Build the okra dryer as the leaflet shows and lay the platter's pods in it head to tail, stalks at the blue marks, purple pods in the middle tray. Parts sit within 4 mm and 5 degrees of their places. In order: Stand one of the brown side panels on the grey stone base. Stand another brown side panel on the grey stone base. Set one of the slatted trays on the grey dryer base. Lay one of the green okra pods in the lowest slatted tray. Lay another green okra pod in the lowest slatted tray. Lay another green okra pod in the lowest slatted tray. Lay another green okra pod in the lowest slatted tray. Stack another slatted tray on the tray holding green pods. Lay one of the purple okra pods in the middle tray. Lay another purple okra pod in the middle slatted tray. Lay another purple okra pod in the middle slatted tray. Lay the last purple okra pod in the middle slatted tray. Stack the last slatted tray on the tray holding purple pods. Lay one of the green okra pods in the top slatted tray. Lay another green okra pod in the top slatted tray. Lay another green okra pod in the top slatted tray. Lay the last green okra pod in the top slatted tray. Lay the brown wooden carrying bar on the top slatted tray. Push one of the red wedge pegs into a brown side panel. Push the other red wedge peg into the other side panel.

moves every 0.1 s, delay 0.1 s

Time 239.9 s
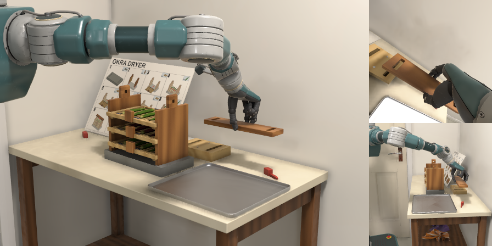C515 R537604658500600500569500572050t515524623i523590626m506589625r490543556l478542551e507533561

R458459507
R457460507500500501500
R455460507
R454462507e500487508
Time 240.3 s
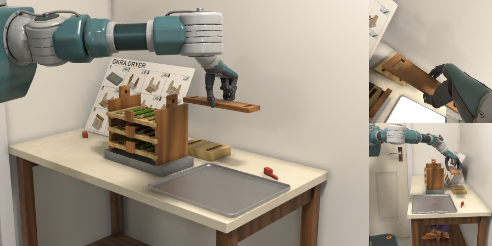C515 R520588661500600501569500572050t515524623i523590626m506589625r490543556l478542551e507530561

R452465508e500484513
R450469508e500485516
R447474509500499502500e499484521
R445482509
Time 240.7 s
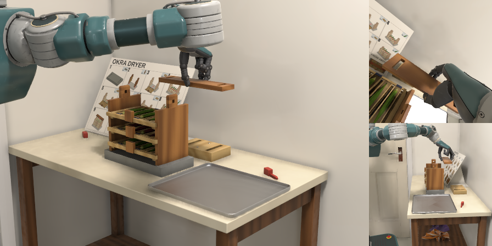C515 R501574665499600501569500572050t515524623i523590626m506589625r490543556l478542551e507523567

R444489510t500508499i500497500m500493499
R444499510500499501500
R447507510
R461515506e496496528
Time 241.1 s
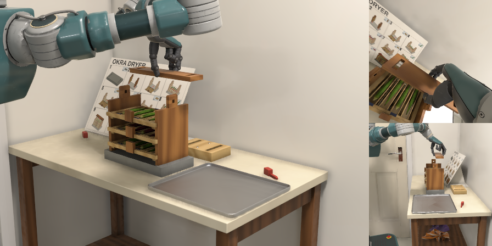C515 R478571669498600501569501573050t515523624i523589626m506588625r490543556l478542551e506518582

R477518503500499500500e498499516
R490512500
hold
hold
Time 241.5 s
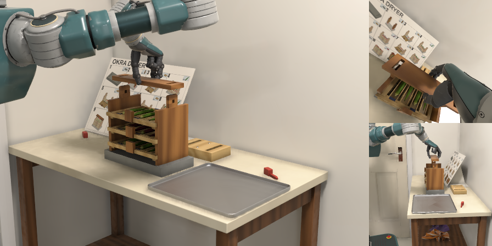C515 R470577670498600501568501573050t515523624i523589626m506588625r490543556l478542551e505518586

hold
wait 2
R499500500
hold
R499500500
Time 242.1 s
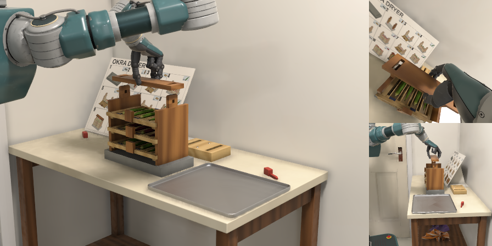C515 R470577670497600501568501573050t515523624i523589626m506588625r490543556l478542551e505518586

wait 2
R498504500
R498509500499500501500
R498510501
R499509501
